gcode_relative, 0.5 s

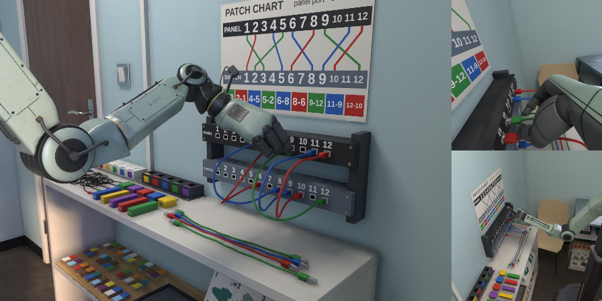R 407 599 229, 37 58 -72, 84 -55 -1, 8, tips 19 38 147, 21 77 150, 8 53 79, -14 50 70. Base. Camera 698 -254 411, -45 87 -20, 89 46 0

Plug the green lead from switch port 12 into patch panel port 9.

G91 G1 X-0.1 Y0.4 Z0.5 A0.0 B0.0 C0.0 S2.5
M100 (thumb) 0.0 8.7 0.6
M100 (index) 0.2 -6.8 1.2
M100 (middle) -1.0 0.0 7.3
M100 (ring) 1.0 -1.2 7.4
